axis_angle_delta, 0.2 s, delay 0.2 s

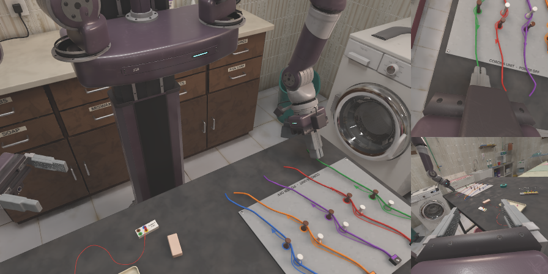R 253 -348 995, 62 78 -7, 78 -62 -2, 94. L 394 304 899, 54 5 -84, 7 -100 -1, 2. Base. Camera 762 -257 1475, -66 37 -66, 49 87 0

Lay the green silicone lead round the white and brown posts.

right position: 0.0 0.0 0.0
left position: 1.2 -3.5 -2.0; rotation: -0.08 0.01 1.00 3.7; gripper: 2.2
base: 0.0 0.0 0.0
